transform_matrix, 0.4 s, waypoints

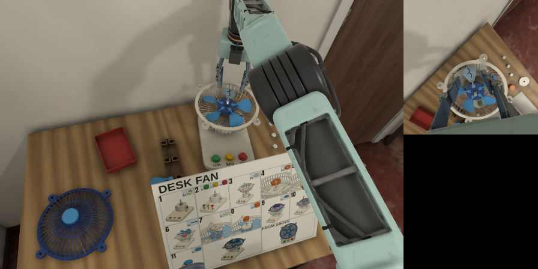R 736 -19 184, 6 -4 -100, -41 -91 1, 61. Base. Camera 124 242 807, 56 -16 -81, -21 -98 4
matrix: 0.912 -0.405 0.064 0.736 -0.404 -0.914 -0.039 -0.019 0.074 0.010 -0.997 0.184; gripper: 0.061
base: 0.000 0.000 0.000

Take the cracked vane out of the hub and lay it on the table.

matrix: 0.911 -0.405 0.076 0.738 -0.404 -0.914 -0.038 -0.018 0.085 0.004 -0.996 0.172
